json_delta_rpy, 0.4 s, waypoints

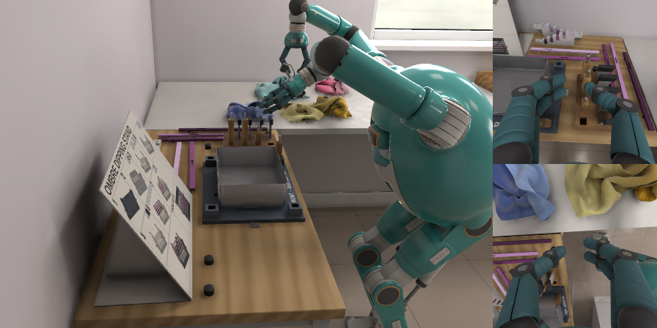R 353 -428 227, 0 -1 -100, -100 0 0, 26, tips 0 -22 145, 12 21 146, -12 21 146. L 499 -122 188, 82 3 -57, 3 -100 -2, 26, tips 0 22 145, 12 -21 147, -12 -21 147. Base. Camera 668 1237 648, -8 -89 -44, -100 7 3

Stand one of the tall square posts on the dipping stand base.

{"right": {"position": {"x": 0.0, "y": 0.3, "z": 0.3}, "thumb": {"thumb_x": 0.0, "thumb_y": 0.4, "thumb_z": -0.1}, "index": {"index_x": 0.0, "index_y": 0.7, "index_z": -0.1}, "middle": {"middle_x": 0.0, "middle_y": 0.1, "middle_z": -0.1}}, "left": {"position": {"x": 52.6, "y": -28.5, "z": -8.1}, "rotation": {"roll": -1.1, "pitch": -1.1, "yaw": -1.2}, "thumb": {"thumb_x": 0.0, "thumb_y": 0.1, "thumb_z": 0.0}, "index": {"index_x": 0.0, "index_y": 0.6, "index_z": 0.0}, "middle": {"middle_x": 0.0, "middle_y": 0.6, "middle_z": 0.0}}, "base": {"forward": 0.0, "left": 0.1, "turn_left": 0.0}}
